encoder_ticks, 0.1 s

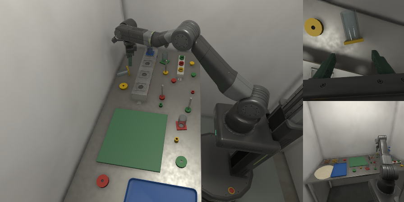R joints 20 65 29 4 82 -42, 739 -306 118, 9 4 -99, 35 -94 -1, 74. Torso joints 466. Base. Camera 433 556 824, 12 -61 -78, -99 -17 -2
2281,2789,2379,2096,2977,1574,74,466,0,0,2048

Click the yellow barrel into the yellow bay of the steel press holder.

2278,2816,2369,2111,2946,1506,74,466,0,0,2048
